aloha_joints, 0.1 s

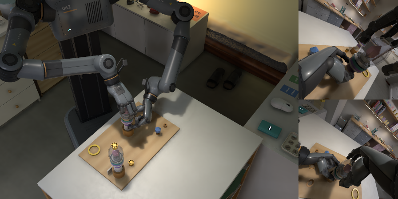R joints 72 47 -88 120 34 -72 91, 521 13 177, 1 -1 -100, 98 18 1, 70, tips 16 3 124, 28 90 125, 6 90 125, -13 41 67. L joints 48 56 -83 89 -138 -11 -69, 522 20 76, -5 -94 -34, -98 -1 19, 14, tips 17 -25 123, 25 -67 124, 6 -45 63, -14 -43 57. Torso joints 700. Camera 1371 -288 1279, -59 28 -76, 45 89 -1
[0.841, 0.984, -1.445, 1.550, -2.409, -0.198, -1.196, 0.15, 0.017, -0.025, 0.123, 0.025, -0.067, 0.124, 0.006, -0.045, 0.063, -0.014, -0.043, 0.057, 1.259, 0.823, -1.544, 2.099, 0.592, -1.252, 1.593, 0.73, 0.016, 0.003, 0.124, 0.028, 0.090, 0.125, 0.006, 0.090, 0.125, -0.013, 0.041, 0.067, 0.700]

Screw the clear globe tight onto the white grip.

[0.844, 0.987, -1.445, 1.554, -2.407, -0.196, -1.195, 0.00, 0.025, -0.065, 0.107, 0.022, -0.029, 0.104, 0.006, -0.045, 0.063, -0.013, -0.043, 0.057, 1.311, 0.952, -1.590, 2.099, 0.730, -0.835, 1.105, 0.73, 0.016, 0.004, 0.124, 0.028, 0.091, 0.125, 0.006, 0.091, 0.125, -0.013, 0.041, 0.067, 0.698]
